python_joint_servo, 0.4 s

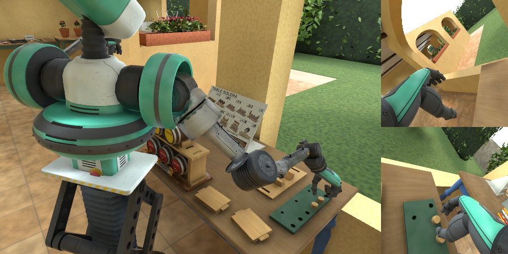R joints -5 47 21 68 16 -62 59, 327 -717 62, -1 2 -100, 18 -98 -2, 38, tips 15 20 124, 24 73 126, 7 74 126, -10 40 66, -22 39 60. L joints 57 57 -32 106 36 -73 34, 601 327 460, 42 14 -90, -90 -5 -43, 81, tips 15 1 125, 21 -95 126, 4 -95 126, -13 -95 122, -27 -95 107. Torso joints 348. Base. Camera -546 -429 712, 86 25 -44, 29 -96 2
right.servo_j([-0.081, 0.814, 0.366, 1.193, 0.274, -1.087, 1.023])
right.gripper.move(0.038)
right.move_thumb(0.015, 0.020, 0.124)
right.move_index(0.024, 0.073, 0.126)
right.move_middle(0.007, 0.074, 0.126)
right.move_ring(-0.010, 0.040, 0.066)
right.move_little(-0.022, 0.039, 0.060)
left.servo_j([0.990, 0.987, -0.558, 1.851, 0.628, -1.265, 0.585])
left.gripper.move(0.081)
left.move_thumb(0.015, 0.001, 0.125)
left.move_index(0.021, -0.095, 0.126)
left.move_middle(0.004, -0.095, 0.126)
left.move_ring(-0.013, -0.095, 0.122)
left.move_little(-0.027, -0.095, 0.107)
torso.move(0.348)
base.move(0.000, 0.000, 0.000)

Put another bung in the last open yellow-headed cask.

right.servo_j([-0.069, 0.804, 0.351, 1.170, 0.260, -1.064, 1.029])
right.move_little(-0.021, 0.039, 0.059)
left.move_ring(-0.013, -0.096, 0.122)
left.move_little(-0.027, -0.095, 0.108)
